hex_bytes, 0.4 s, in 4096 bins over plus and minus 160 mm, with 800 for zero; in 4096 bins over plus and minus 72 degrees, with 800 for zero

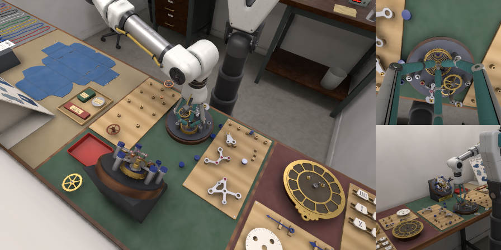R 55 619 488, -2 100 3, -66 -3 75, 15, tips 0 -14 199, 11 7 199, -12 6 200. Camera 1547, 6 79 61, 100 -8 0

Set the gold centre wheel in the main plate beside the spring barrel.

91189C759822812839E128007B67FF83F8238017CF827801
